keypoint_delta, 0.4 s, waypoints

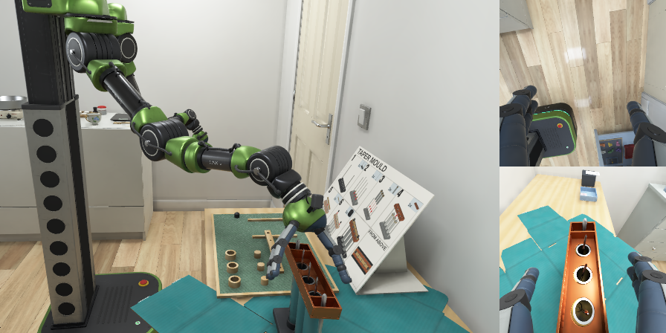R 133 408 593, 4 63 -77, -97 -17 -19, 126, tips 0 -74 146, 12 73 147, -12 73 147. L -249 657 2026, 1 100 1, 99 -1 -11, 126, tips 0 75 145, 12 -74 147, -12 -74 147. Base. Camera 1407, 2 33 95, 100 -5 0

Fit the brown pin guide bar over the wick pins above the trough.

R500473503500501503501499499t500500500i500500500m500501500 L500500500 B500500500
